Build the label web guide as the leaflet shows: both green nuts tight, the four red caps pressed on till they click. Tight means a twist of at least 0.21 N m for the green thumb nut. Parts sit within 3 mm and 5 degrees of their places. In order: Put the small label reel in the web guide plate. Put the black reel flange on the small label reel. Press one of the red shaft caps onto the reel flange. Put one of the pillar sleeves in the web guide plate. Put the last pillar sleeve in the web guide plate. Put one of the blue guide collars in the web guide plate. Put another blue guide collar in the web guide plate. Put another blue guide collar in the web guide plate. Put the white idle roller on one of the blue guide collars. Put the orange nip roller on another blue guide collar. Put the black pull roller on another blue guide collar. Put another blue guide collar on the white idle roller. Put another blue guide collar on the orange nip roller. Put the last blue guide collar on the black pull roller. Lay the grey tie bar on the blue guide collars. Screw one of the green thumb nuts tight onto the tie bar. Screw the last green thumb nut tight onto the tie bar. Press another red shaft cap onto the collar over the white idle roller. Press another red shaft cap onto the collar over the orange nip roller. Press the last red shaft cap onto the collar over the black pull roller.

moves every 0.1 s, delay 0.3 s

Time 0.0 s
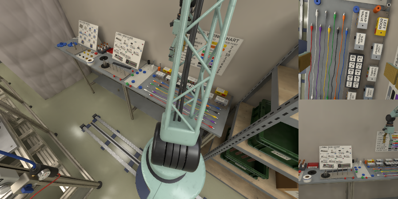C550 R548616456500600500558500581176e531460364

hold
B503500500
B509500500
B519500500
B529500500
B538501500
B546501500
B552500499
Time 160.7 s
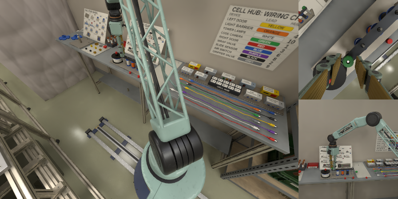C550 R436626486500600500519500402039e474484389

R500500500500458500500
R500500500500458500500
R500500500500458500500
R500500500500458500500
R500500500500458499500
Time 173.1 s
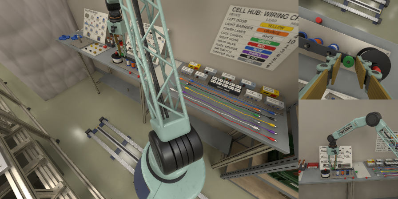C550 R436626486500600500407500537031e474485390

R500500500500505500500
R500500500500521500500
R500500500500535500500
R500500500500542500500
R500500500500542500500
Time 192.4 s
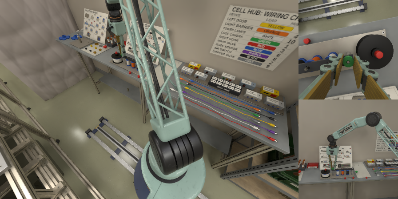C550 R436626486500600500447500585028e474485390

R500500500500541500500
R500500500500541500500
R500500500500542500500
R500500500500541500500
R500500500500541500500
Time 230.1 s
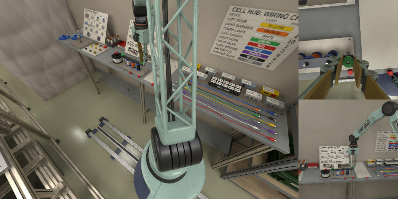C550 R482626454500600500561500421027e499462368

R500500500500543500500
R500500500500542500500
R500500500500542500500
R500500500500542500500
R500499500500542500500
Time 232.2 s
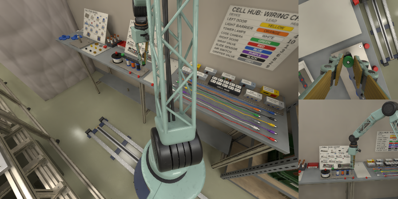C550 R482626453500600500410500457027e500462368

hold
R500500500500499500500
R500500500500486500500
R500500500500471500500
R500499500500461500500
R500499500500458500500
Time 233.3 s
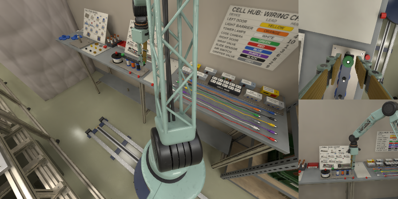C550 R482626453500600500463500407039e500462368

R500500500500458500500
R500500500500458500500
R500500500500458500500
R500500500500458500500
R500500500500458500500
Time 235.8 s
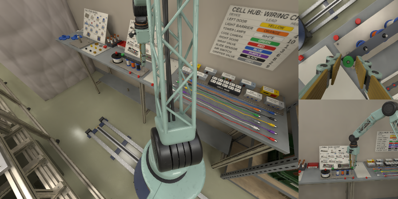C550 R482626453500600500464500593039e500462368

R500500500500474500500
R500500500500490500500
hold
hold
R500500500500501500461
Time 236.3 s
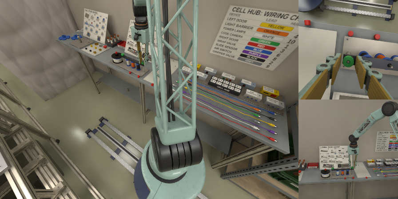C550 R482626454500600500416500554039e500462368

hold
hold
hold
hold
hold
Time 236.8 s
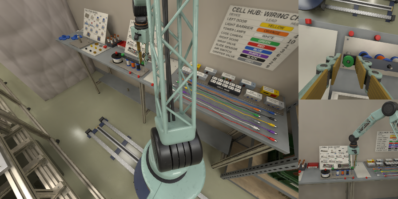C550 R482626454500600500416500555039e500462368

R500500500500502500500
R500500500500515500500
R500500500500531500500
R500500500500540500500
R500500500500542500500
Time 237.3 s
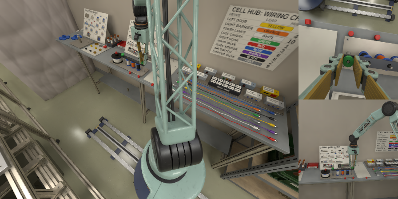C550 R482626454500600500421500562027e500462368

R500500500500542500500
R499500500500542500500
R499500500500542500500
R499500500500542500500
R500500500500542500500
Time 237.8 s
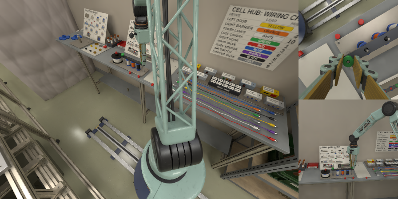C550 R482626454500600500485500599027e500462368

R500500500500542500500
R500500500500542500500
R499500501500542500500
R499500501500542500500
R500500501500542500500
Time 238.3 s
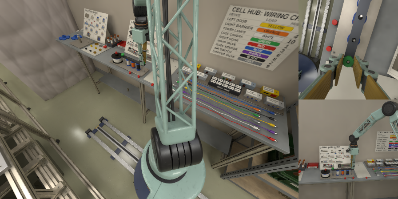C550 R482626453500600500559500581027e500462368

R500500501500542500500
R500500501500542500500
R500500501500542500500
R500500501500542500500
R500500501500542500500
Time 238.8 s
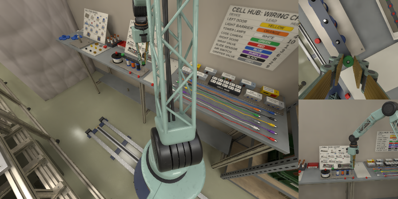C550 R482626453500600500599500516027e500462368

R500500501500542500500
R500499501500542500500
R500499501500542500500
R500499501500542500500
R501499501500542500500
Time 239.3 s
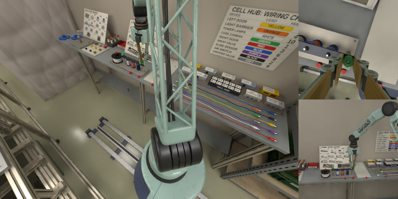C550 R482626453500600500582500442027e500462368

R501499501500542500500
R501499501500542500500
R500499500500542500500
R501499500500542500500
R501499500500542500500
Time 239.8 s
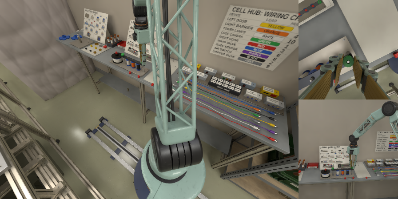C550 R482626454500600500518500402027e500462368

R501499500500542500500
R501499500500542500500
R501499500500542500500
R501499500500542500500
R501499500500538500500
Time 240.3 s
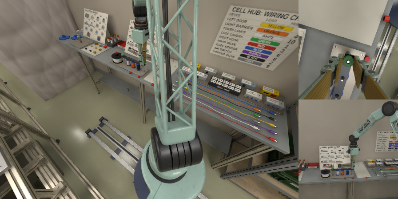C550 R482626454500600500444500417027e500462368

R500499500500523500500
hold
hold
R501499500500500500512
hold
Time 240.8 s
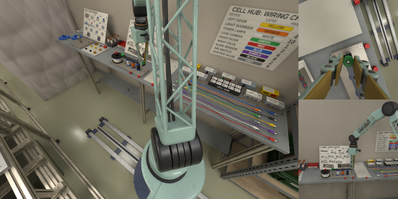C550 R482626454500600500410500456027e499462368

hold
hold
hold
R499500500500489500500
R499500500500472500500
R500500500500461500500
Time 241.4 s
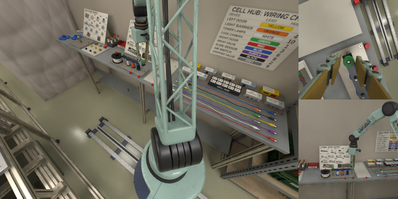C550 R482626454500600500410500456039e500462368

R501500500500458500500
R500500499500458500500
R500500500500458500500
R500500500500459500500
R500500500500459500500
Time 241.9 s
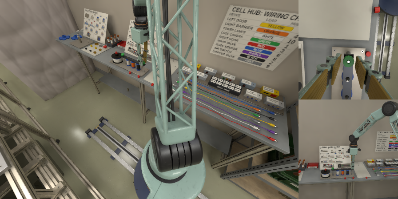C550 R482626454500600500448500414039e500462368

R500500500500458500500
R500500500500458500500
R500500500500458500500
R500500500500458500500
R500500500500458500500
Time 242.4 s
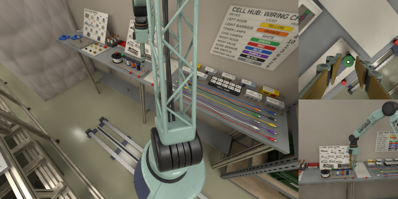C550 R482626454500600500515500401039e500462368

R500500500500458500500
R500500500500459500500
R500500500500459500500
R500500500500458500500
R500500500500458500500
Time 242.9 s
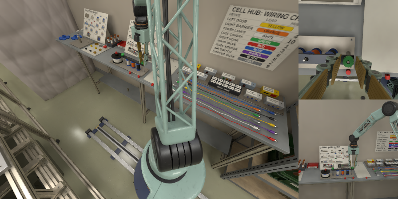C550 R482626454500600500585500447039e500462368

R500500500500458500500
R500500500500458500500
R500500500501458500500
R500500500501458500500
R500500500500458500500
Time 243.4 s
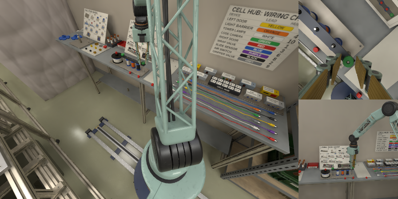C550 R482626454500600500598500521039e500462368

R500500500500459500500
R500501500500459500500
R500500500500458500500
R500500500500458499500
R500500500500458500500
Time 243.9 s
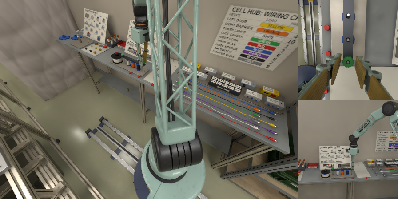C550 R482626454499600500555500583039e500462368

R500500500500459500500
R501500500500459500500
R500500499500458500500
R500500500500458500500
R500500500500458500500
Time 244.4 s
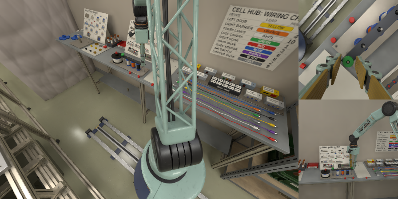C550 R482626454500600500482500598039e500462368

R500500500500459500500
R500500500501472500500
hold
R500499500500499500500
hold
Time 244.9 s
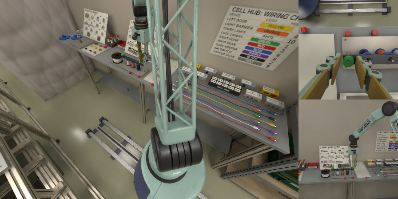C550 R482626454500600500423500564039e500462368

hold
R500500500500500500461
hold
hold
hold
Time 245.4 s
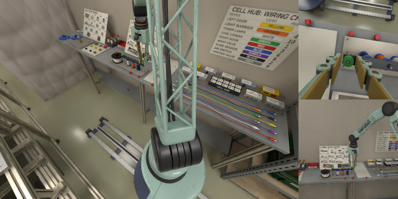C550 R482626454500600500417500556039e500462368

hold
hold
R500500500500501500500
R500500500500514500500
R500500500500530500500
R500500500500539500500
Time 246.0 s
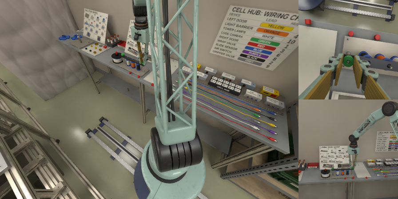C550 R482626454500600500417500556027e500462368

R500500500500541500500
R500500500500541500500
R500500500500541500500
R500500500500541500500
R500500500500541500500
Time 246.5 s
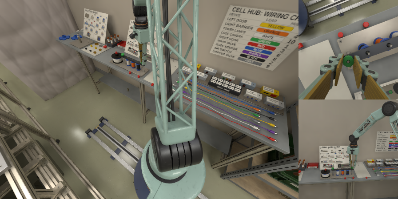C550 R482626454500600500462500592027e500462368

R499500500500541500500
R500500500500541500500
R500500500500541501500
R500500501500541501500
R500500501500541500500
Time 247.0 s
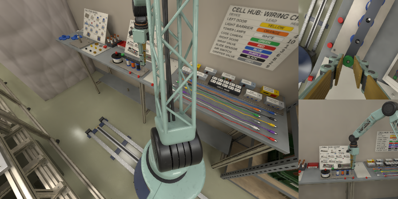C550 R482626453500600500543500590027e499462368

R500500501500541500500
R500500501500541500500
R500500501500541500500
R500500501500541500500
R500500501500541500500
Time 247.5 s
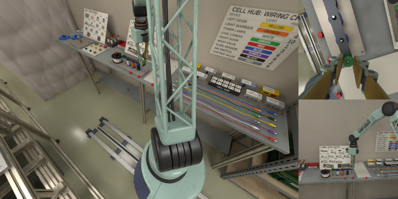C550 R482626453500600500590500543027e500462368

R500500501500541500500
R500500501501541500500
R500500501501541500500
R500500501500541500500
R500500501500541501500
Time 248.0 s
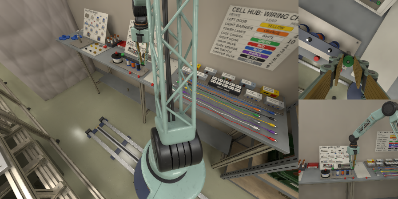C550 R482626453500600500592500462027e499462368

R501500501500541500500
R501500501500535500500
R501500500501523500500
R500500500501513500500
R500500500500510500500
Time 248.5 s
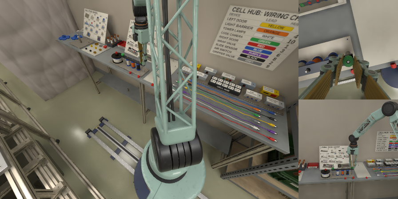C550 R482626454500600500549500413027e500462368

R501500500500510500500
R501500500500511500500
R501500500500511500500
R501500500500510500500
R501500500500510500500
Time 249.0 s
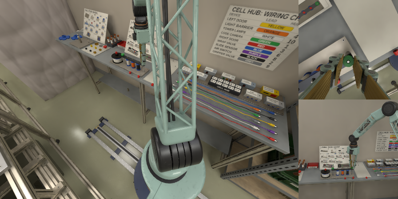C550 R482626454500600500524500403027e500462368

R500500500500511500500
R500500500500509500500
hold
hold
R500500500500506500500
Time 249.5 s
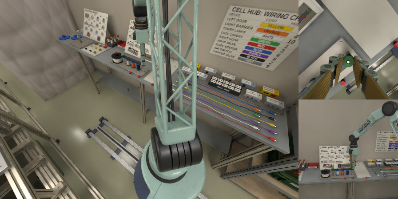C550 R482626454500600500508500400027e500462368

R500500500500510500500
R500500500500512500500
R500500500500512500500
R500500500500512500500
R500500500500512500500
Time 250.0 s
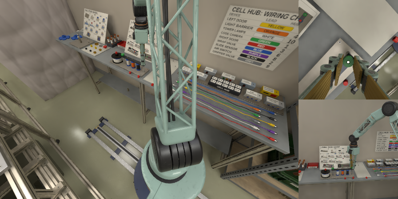C550 R482626454500600500498500400027e500462368

R500500500500512500500
R500500500500512500500
R500500500500512500500
R500500500500512500500
R500500500500512500500
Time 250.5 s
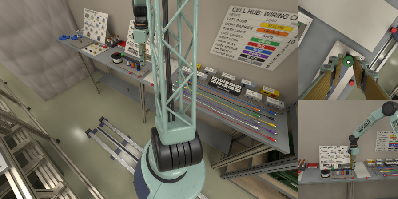C550 R482626454500600500478500403028e500462368

R500500500500511500500
R500499500500511500500
R500499500500511500500
R500499500500511500500
R500499500500511500500
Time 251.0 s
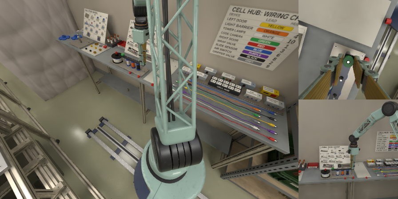C550 R482626453500600500459500409028e500462368

R500499500500512500500
R499499501500512500500
R499499501500512500500
R499499501500511500500
R499498501500507501500
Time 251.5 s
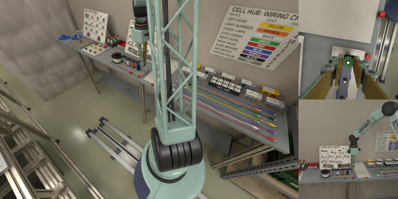C550 R482626453500600500442500418028e500462368

hold
R500498501501502500500
hold
R500498501500501500500
hold
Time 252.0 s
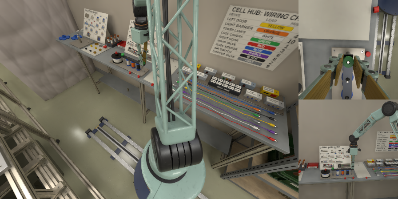C550 R482626453500600500434500425028e500462368

hold
R500498500500500500511
hold
hold
R500499500
R500499500
